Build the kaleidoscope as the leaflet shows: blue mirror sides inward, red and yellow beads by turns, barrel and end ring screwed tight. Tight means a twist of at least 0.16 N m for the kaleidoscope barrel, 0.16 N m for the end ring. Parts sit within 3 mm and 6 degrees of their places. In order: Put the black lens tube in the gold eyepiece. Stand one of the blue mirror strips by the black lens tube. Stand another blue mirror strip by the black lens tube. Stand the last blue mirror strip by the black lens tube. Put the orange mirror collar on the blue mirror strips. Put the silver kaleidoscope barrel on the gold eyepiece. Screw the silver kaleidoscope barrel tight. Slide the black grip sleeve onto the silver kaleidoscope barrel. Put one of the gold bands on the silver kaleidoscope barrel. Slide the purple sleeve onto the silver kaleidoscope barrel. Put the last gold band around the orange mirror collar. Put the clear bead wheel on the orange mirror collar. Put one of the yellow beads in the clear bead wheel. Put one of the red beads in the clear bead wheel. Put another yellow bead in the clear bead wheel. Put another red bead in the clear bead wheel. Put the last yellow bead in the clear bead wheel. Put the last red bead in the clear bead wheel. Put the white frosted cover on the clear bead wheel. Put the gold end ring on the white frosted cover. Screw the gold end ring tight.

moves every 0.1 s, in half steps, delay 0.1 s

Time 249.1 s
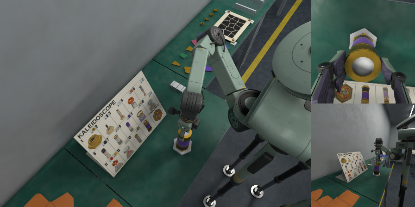C559 R529732353500600499441499419058e558679439

R500500502502578500500e494502498
R500500500502550498500
R500500500500528498500
hold
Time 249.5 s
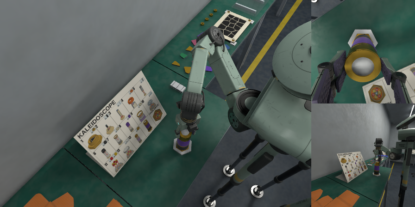C559 R529732353499600500407499463058e558679439

hold
R502500500500502498511
hold
hold
